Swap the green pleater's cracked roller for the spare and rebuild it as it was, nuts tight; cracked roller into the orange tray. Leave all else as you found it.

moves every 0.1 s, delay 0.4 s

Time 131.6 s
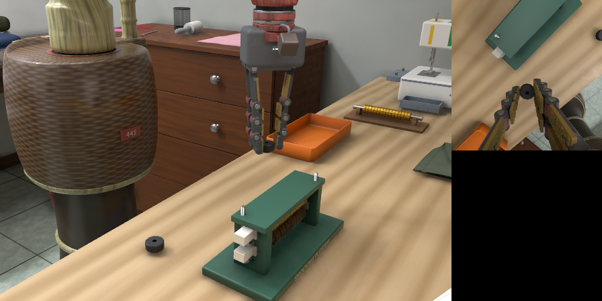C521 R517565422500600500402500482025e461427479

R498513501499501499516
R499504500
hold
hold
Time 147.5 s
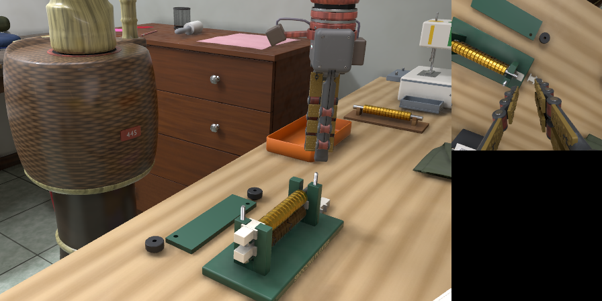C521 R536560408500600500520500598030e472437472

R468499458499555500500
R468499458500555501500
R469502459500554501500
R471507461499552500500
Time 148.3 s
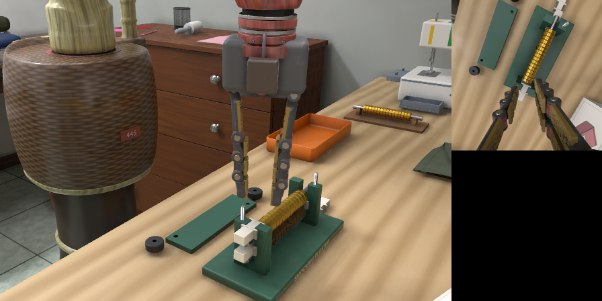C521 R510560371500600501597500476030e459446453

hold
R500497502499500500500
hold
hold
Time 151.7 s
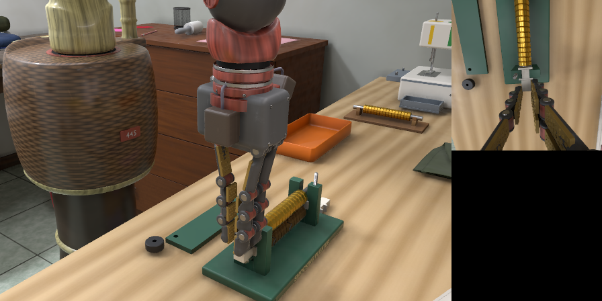C521 R505572364500600500581500442015e457456446

R494456499
R479470491
R464493483
R464520483
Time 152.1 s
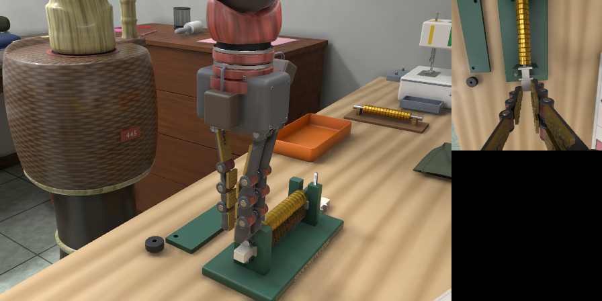C521 R505565364500600500581500442015e457453447

R475539488
R488550496
R496551500499499500500
R498546502
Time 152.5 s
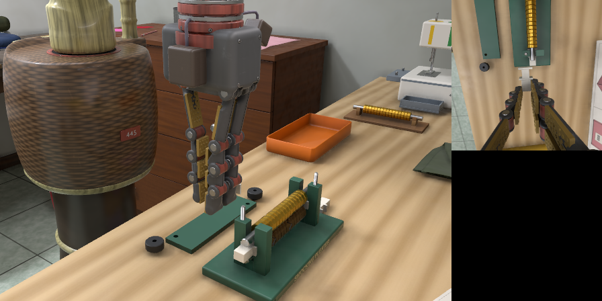C521 R494556359500600500581500442015e451447447

R499538502
R499525501
R500515502499500500515
R500505502
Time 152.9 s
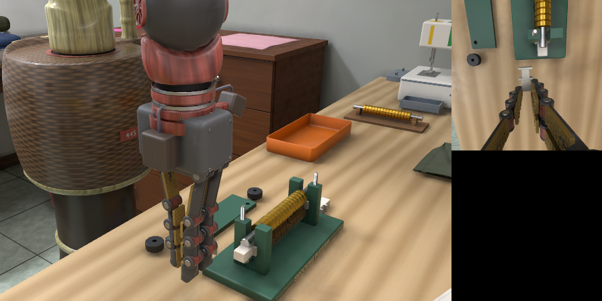C521 R490578356500600501582501442015e450458441

R500501503
hold
hold
hold
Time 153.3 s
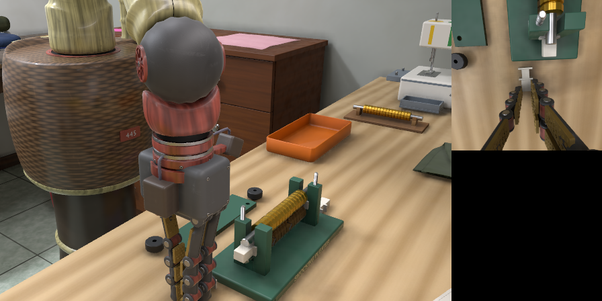C521 R489588356500600500582500442015e451465439

hold
hold
R500485502500500500510
R501470503
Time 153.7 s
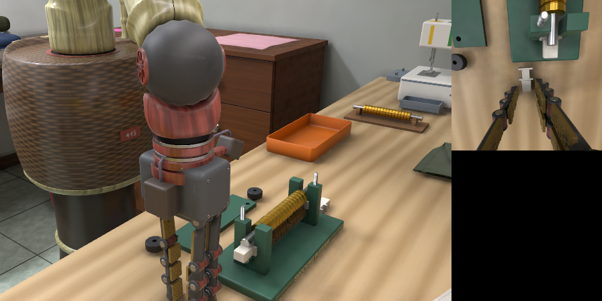C521 R489589356500600500582500442030e451466439

R506456506
R512452513
R522457522
R531467530
R536482536
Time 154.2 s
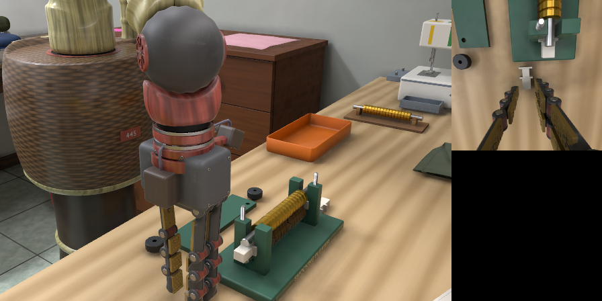C521 R490583357500600500582500442030e450462440

R539492538
R539498538
R537498536
R529500531
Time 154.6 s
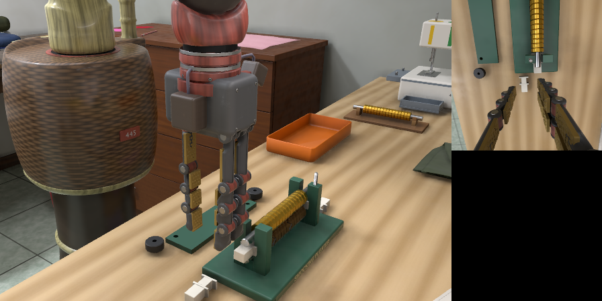C521 R498566365500600500582500442040e453449448

R521501523
R511500511500501499500
R503499504
hold
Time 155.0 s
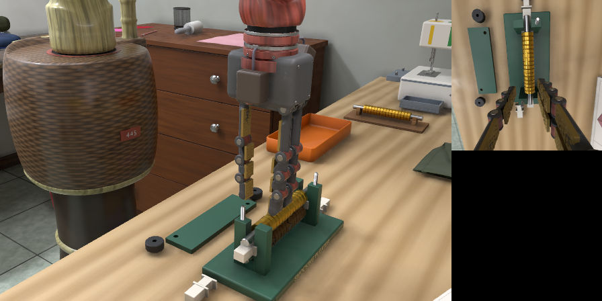C521 R515565380500600500582500442040e461445456

hold
hold
hold
R499498500
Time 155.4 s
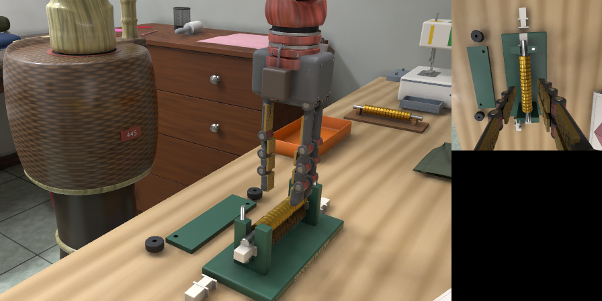C521 R521566386500600500581500442040e464444459

hold
R499499500
hold
R499498501
hold
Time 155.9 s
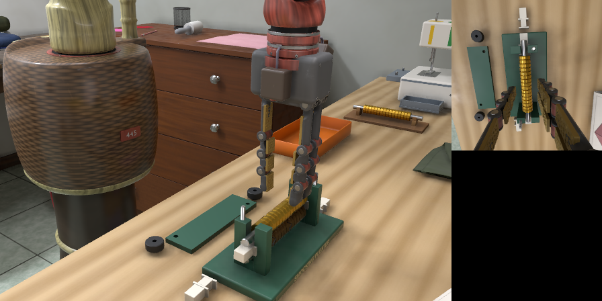C521 R521566386500600500581500442040e464444459

R499504502
R499516502
R499523502
R499521501
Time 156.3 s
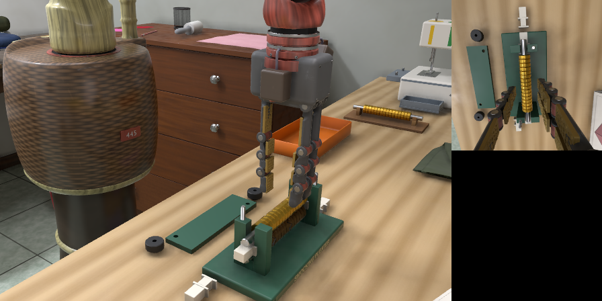C521 R521566386500600500581500442040e464444459

R499513501
R499504502500500500500
hold
R499498501500500500474
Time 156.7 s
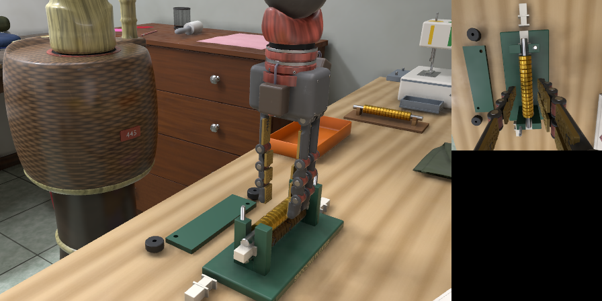C521 R520572386500600500581500442040e465447458

R499498501
hold
hold
hold
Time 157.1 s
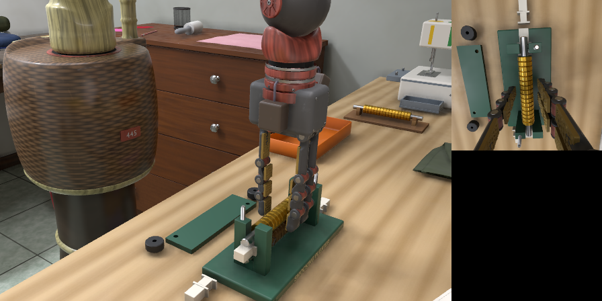C521 R520576386500600500581500442040e466449457

hold
hold
hold
hold
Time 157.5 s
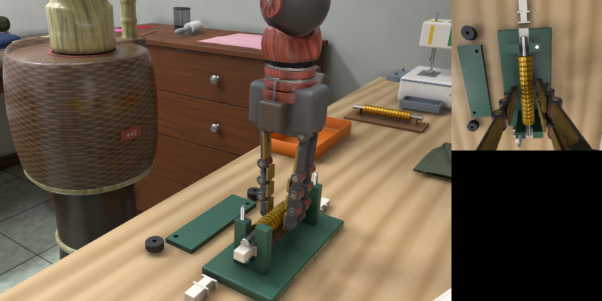C521 R520576386500600500581500442028e466450457

hold
hold
hold
R499486501
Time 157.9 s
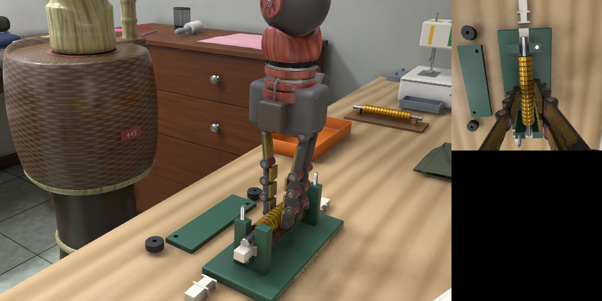C521 R520576386500600500581500442023e466450457

R499472501
R499456501
R502449503
R517459509
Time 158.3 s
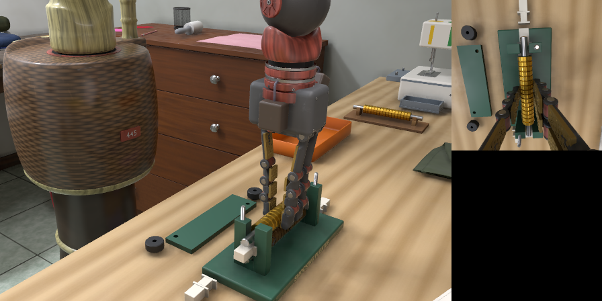C521 R520576386500600500581500442023e466449457

R534475516
R546490522
R550496524
R548500526
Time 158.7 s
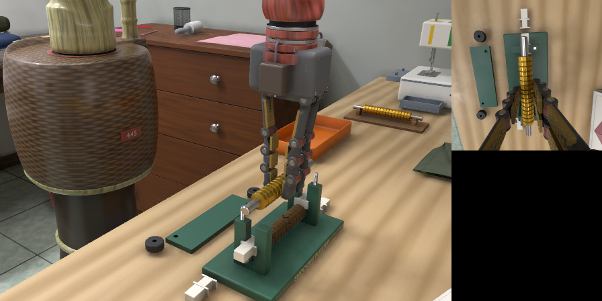C521 R520561387500600500581500442023e463441460

R545505525
R540515522
R534528518
R522542512
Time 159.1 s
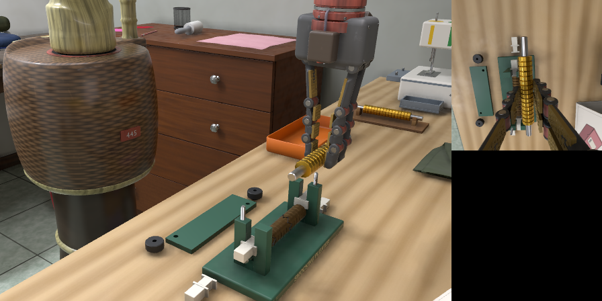C521 R538556395499600500581501442023e472443465

R511548506
R502545502500499499500
R498537500
R496525500
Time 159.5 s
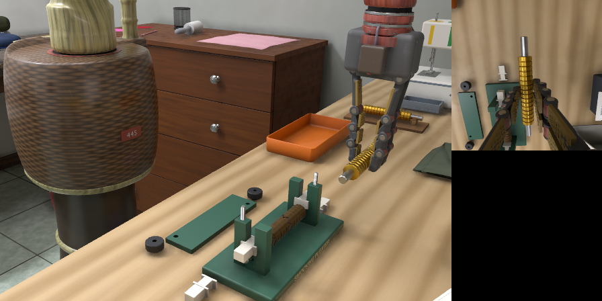C521 R556563404499600500581501442023e482453468

R497516500499500500517
R499505500
hold
hold
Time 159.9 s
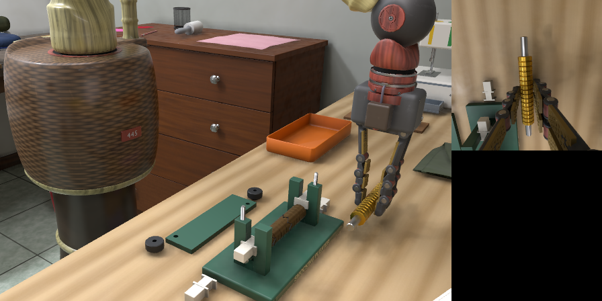C521 R559583406500600500582501442023e487465466

hold
hold
hold
R498498500
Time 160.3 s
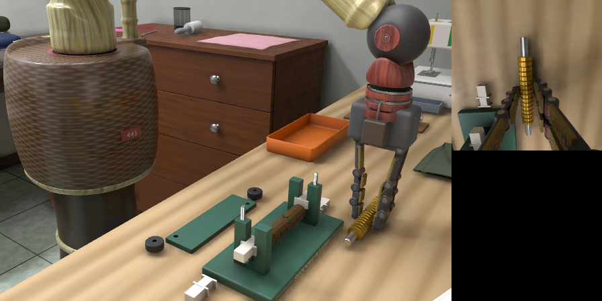C521 R559588406500600500582500442028e488468466

hold
hold
hold
hold
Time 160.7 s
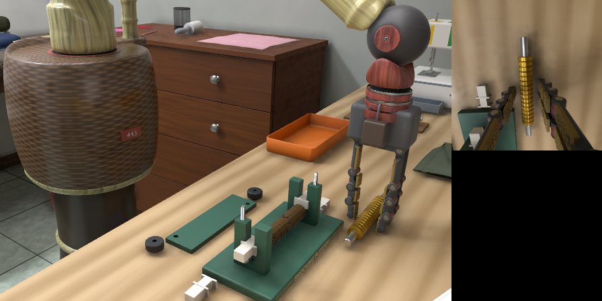C521 R559588406499600500582500442040e488468466

R497498500
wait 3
R499486500500500499490
R498472499
R494457496
R488453493
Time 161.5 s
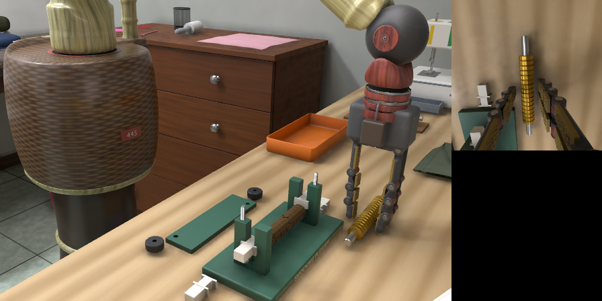C521 R559588406499600500582500442040e488468466

R481452486
R473458481
R466467475
R462476472
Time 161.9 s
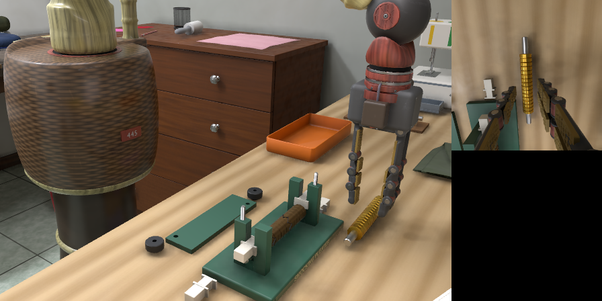C521 R558578405500600499582499442036e485461467

R459485469501500501500
R457491469
R456496469
R457498469
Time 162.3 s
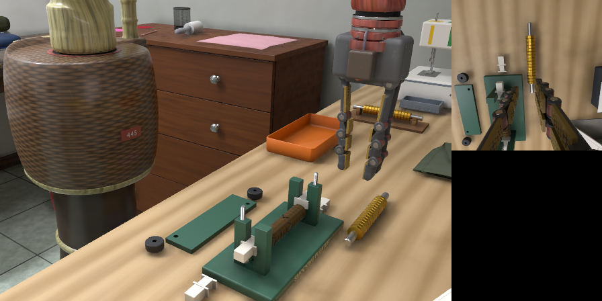C521 R548561397501600499582499442030e477450465

R457500469
R458503469
R459508470
R462512473
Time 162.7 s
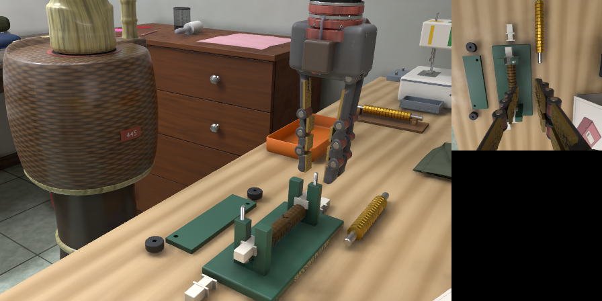C521 R530557384500600500582500442030e468447459

R473516481499501500500
R485516490
R494510498
hold
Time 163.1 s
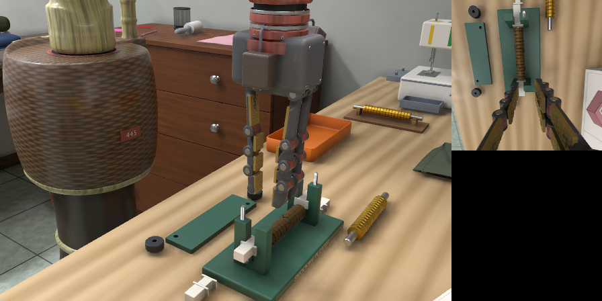C521 R512559370500600501582500442030e459449451

hold
hold
hold
hold
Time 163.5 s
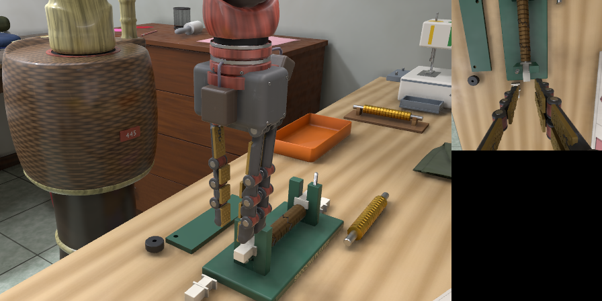C521 R504566364500600500581500441030e456453447

R501498502
R501498503
hold
R500498502
hold
